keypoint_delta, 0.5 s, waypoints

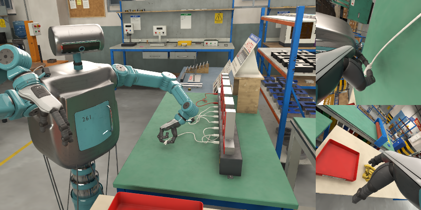R -288 304 615, 0 100 0, 81 0 -58, 96, tips 15 -12 123, 21 106 124, 4 106 125. L 22 643 1145, -17 87 -45, 94 0 -35, 2, tips 17 -35 105, 19 -59 107, 7 -45 62. Base. Camera 675, -1 35 94, 100 3 0

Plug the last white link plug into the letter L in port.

R500500500 L536489468557504510564504489t501493497i500508496m500500501 B500500500
